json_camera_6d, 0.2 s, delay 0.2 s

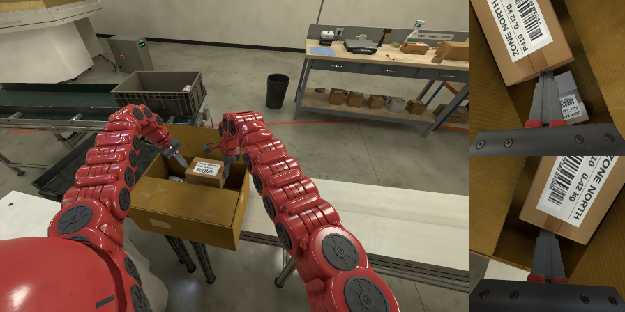R -35 75 782, -12 69 71, -10 -73 68, 0. L -203 53 818, 43 70 57, -52 71 -49, 0. Camera 810, 0 -71 -71
{"right": {"position": [-0.035, 0.075, 0.782], "rotation": [-0.987, -0.008, -0.160, -0.105, -0.725, 0.681], "gripper": 0.000}, "left": {"position": [-0.203, 0.053, 0.818], "rotation": [0.741, 0.083, -0.666, -0.515, 0.706, -0.485], "gripper": 0.000}}

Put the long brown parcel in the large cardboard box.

{"right": {"position": [-0.043, 0.107, 0.817], "rotation": [-0.983, -0.019, -0.181, -0.109, -0.732, 0.672], "gripper": 0.000}, "left": {"position": [-0.196, 0.090, 0.851], "rotation": [0.728, 0.072, -0.682, -0.519, 0.707, -0.480], "gripper": 0.000}}
